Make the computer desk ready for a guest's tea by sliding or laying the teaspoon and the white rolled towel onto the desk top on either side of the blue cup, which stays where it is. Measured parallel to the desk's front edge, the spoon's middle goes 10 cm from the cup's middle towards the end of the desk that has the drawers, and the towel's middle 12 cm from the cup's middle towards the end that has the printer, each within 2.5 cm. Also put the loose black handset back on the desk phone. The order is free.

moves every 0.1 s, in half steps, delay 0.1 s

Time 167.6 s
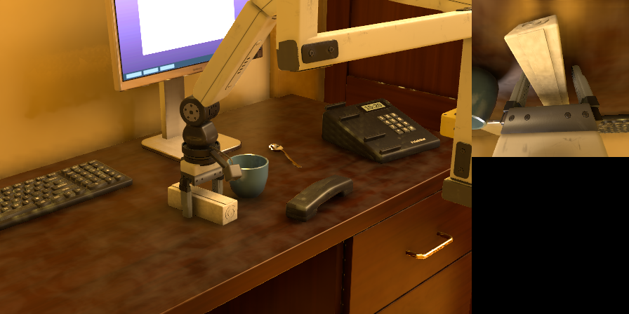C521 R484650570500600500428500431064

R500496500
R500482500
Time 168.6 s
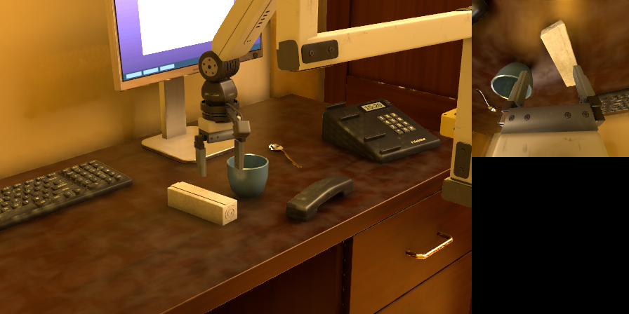C521 R496630570499600494411497455068

R549502502492538501500
R549504502491536499500
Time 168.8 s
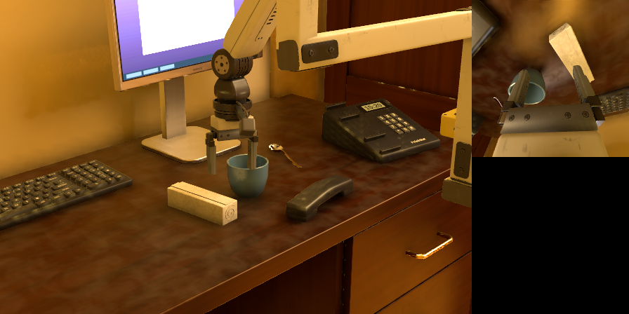C521 R501630571498600491405495468068

R549506500491536499500
R549506500491538499500
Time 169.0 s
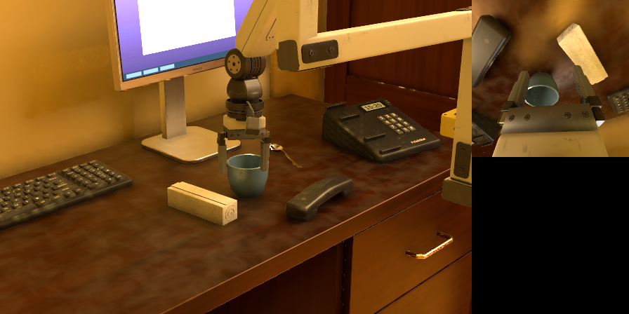C521 R506631571497599488402495481068

R549504502493538498500
R549504502493536498500
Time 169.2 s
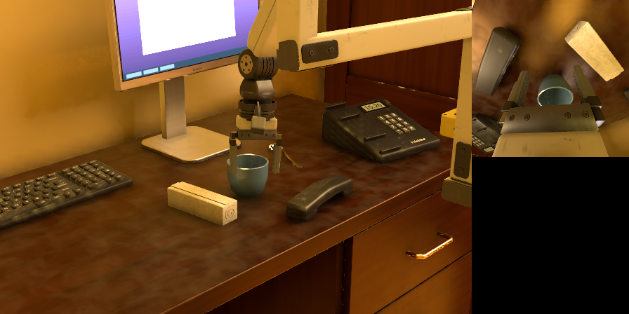C521 R511631571496599486400495495068

R549504500492536501500
R547506500492538501500
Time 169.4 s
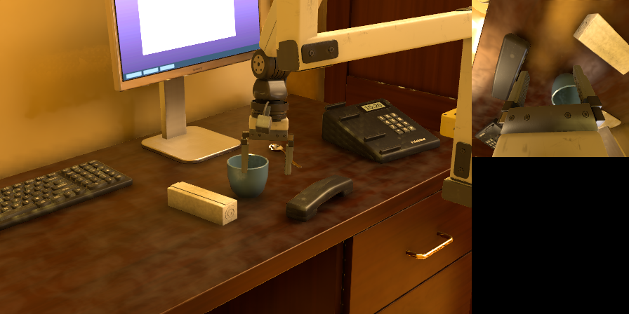C521 R516632571493598484401495509068

R547506500491538499500
R549506502491536499500
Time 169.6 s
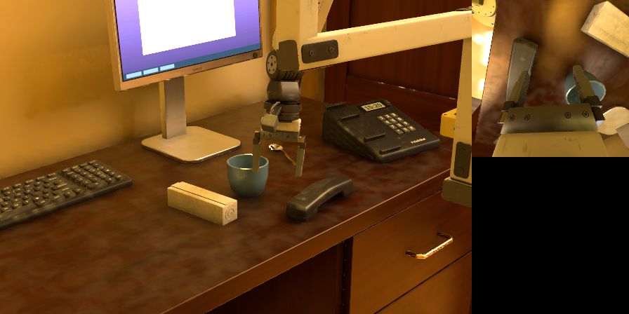C521 R521632571491598482403495523068

R549506502491536499500
R546508503494538500500
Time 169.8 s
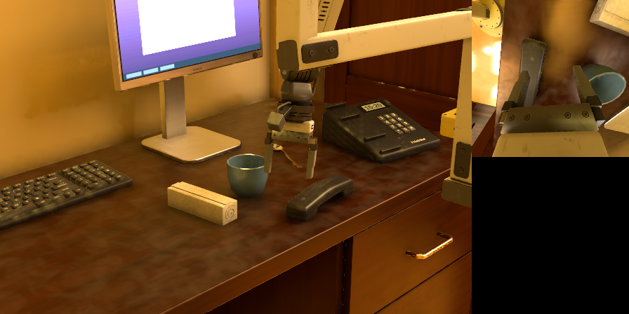C521 R527633571489597480407497536068

R543510502494536500500
R539512501493532498500
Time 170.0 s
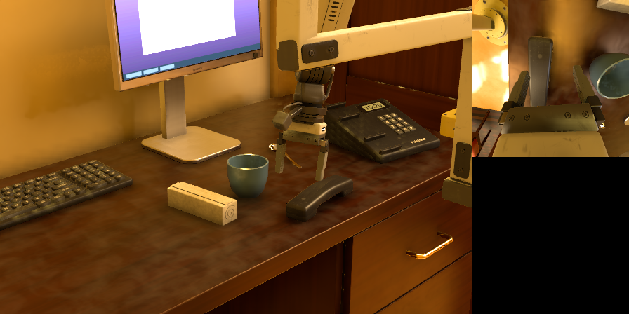C521 R531634571486597479412497548068

R530516500493528498500
R517516500496520499500
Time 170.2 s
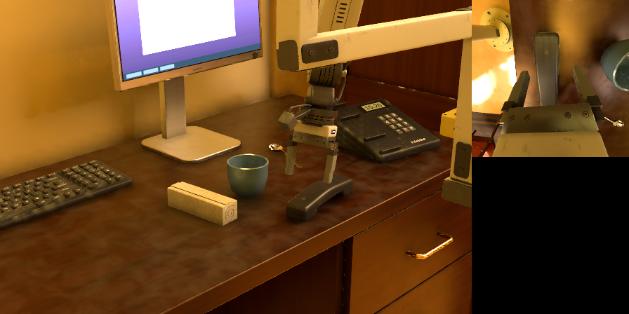C521 R535636571484596478418499557068

R508514499498512501500
R504508501
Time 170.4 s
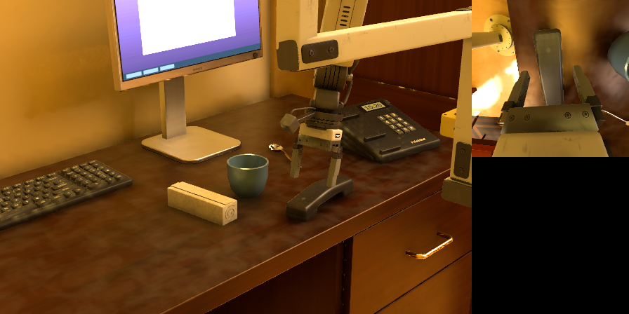C521 R536637571483596478421500561068

hold
hold
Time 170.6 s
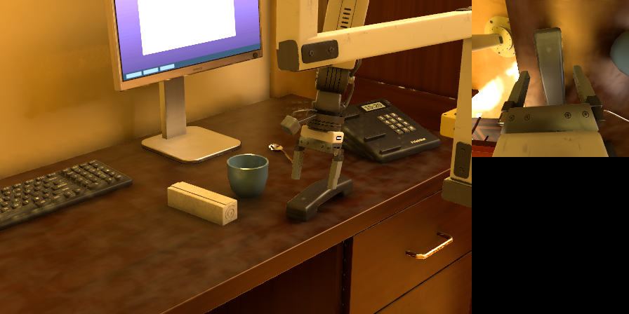C521 R536637571483596479421500562068

hold
R508508510
R516518520
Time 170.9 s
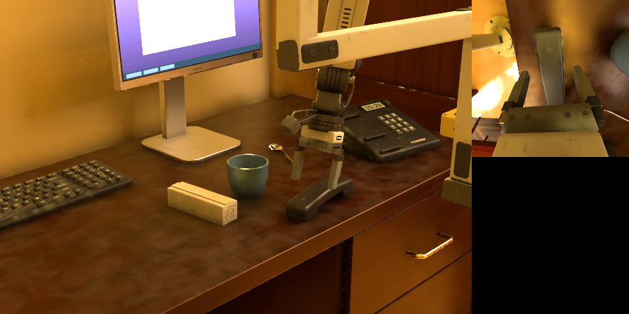C521 R536638572483596479421500562068

R518530526
R517536524
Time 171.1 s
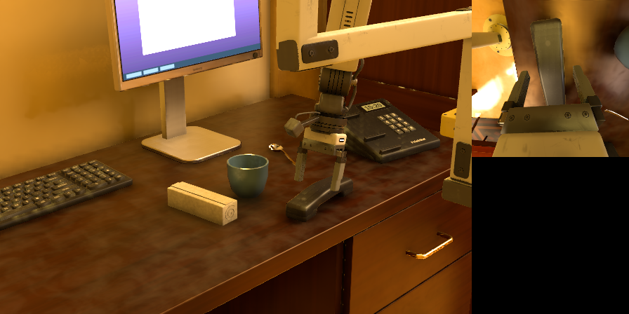C521 R538641575483596478421500562068

R511534513
R504526505
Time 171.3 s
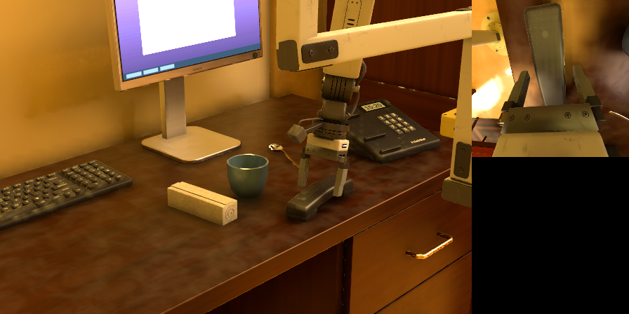C521 R540645576483596478421500562068

R500516500
hold
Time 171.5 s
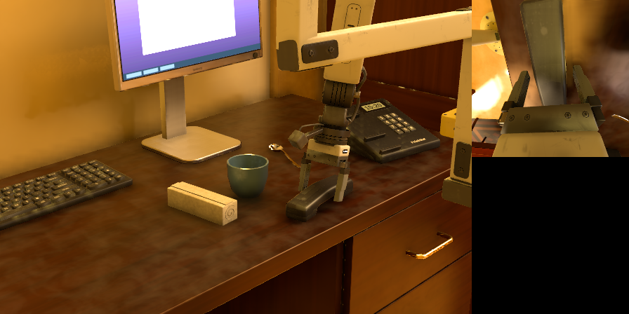C521 R540647576483596478421500562068

R500500500
R500498500500500500460
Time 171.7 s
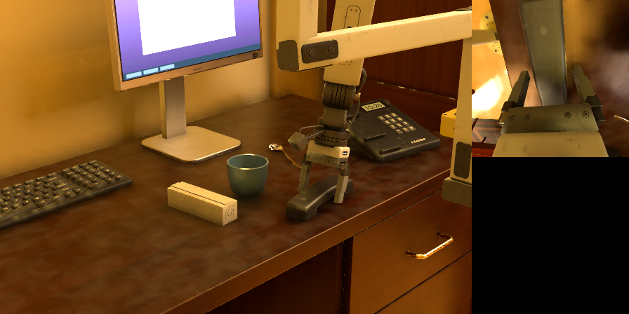C521 R540647576483596479421500562068

R500500500500500500460
R500500500500500500460
